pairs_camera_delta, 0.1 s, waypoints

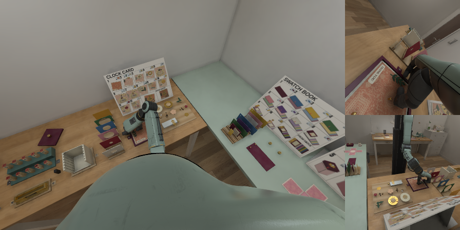R -266 113 920, -17 42 89, -88 34 -33, 20, tips 23 29 129, 23 83 130, 8 53 90, -14 49 80. Base. Camera 832, 0 -56 -83

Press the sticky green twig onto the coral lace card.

position x=+1 y=-2 z=-2 rotation rx=+0.0 ry=-0.5 rz=+0.0 grip=-1 thumb thumb_x=+0 thumb_y=+1 thumb_z=+0 index index_x=+0 index_y=+0 index_z=+0 middle middle_x=+0 middle_y=+0 middle_z=+0 ring ring_x=+1 ring_y=+0 ring_z=+0 | base forward=+0 left=+0 turn_left=+0.0
